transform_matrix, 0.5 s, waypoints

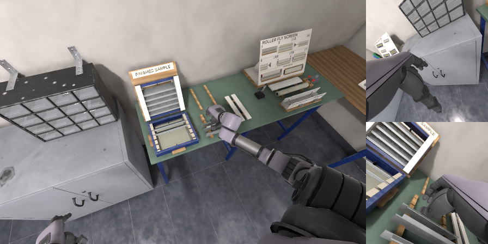R 438 -548 96, 20 -10 -97, 87 -44 22, 18, tips 15 30 125, 22 63 125, 5 63 125, -11 40 66, -27 38 60. L 469 222 217, 0 0 -100, -100 0 0, 96, tips 15 12 123, 26 -105 124, 5 -106 125, -16 -106 122, -40 -102 103. Base. Head -48 58. Camera 206 -51 887, 35 -39 -85, -74 -67 0
right matrix: 0.453 0.868 0.201 0.438 0.891 -0.442 -0.099 -0.548 0.003 0.224 -0.974 0.096; gripper: 0.018; thumb: 0.015 0.030 0.125; index: 0.022 0.063 0.125; middle: 0.005 0.063 0.125; ring: -0.011 0.040 0.066; little: -0.027 0.038 0.060
left matrix: 0.000 -1.000 0.000 0.469 -1.000 0.000 -0.001 0.222 0.001 0.000 -1.000 0.217; gripper: 0.096; thumb: 0.015 0.012 0.123; index: 0.026 -0.105 0.124; middle: 0.005 -0.106 0.125; ring: -0.016 -0.106 0.122; little: -0.040 -0.102 0.103
base: 0.000 0.000 0.000
head: -0.838 1.013

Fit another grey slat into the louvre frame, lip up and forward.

right matrix: 0.457 0.890 0.000 0.406 0.890 -0.457 -0.006 -0.605 -0.005 0.002 -1.000 0.085; gripper: 0.019; thumb: 0.015 0.031 0.125; middle: 0.005 0.062 0.125; little: -0.027 0.038 0.059
left matrix: 0.000 -1.000 0.000 0.469 -1.000 0.000 0.000 0.222 0.000 0.000 -1.000 0.217
head: -0.836 1.013
